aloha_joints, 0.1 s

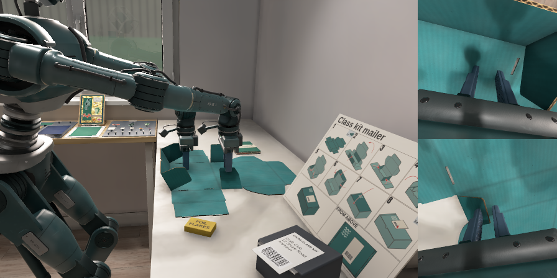R joints 76 8 -93 46 86 -71 40, 596 -63 60, 5 10 -99, 2 99 10, 20. L joints 74 22 -103 83 77 -70 64, 468 80 15, 0 0 -100, 1 100 0, 31. Torso joints 387. Base. Camera 369 -996 441, 16 94 -29, 99 -16 2
[1.299, 0.382, -1.797, 1.448, 1.348, -1.218, 1.119, 0.28, 1.327, 0.143, -1.625, 0.811, 1.504, -1.243, 0.697, 0.18, 0.387, 0.000, 0.000, 0.000]

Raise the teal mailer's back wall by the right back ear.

[1.276, 0.376, -1.805, 1.423, 1.339, -1.189, 1.103, 0.28, 1.334, 0.168, -1.647, 0.831, 1.458, -1.235, 0.708, 0.16, 0.386, 0.000, 0.000, 0.000]
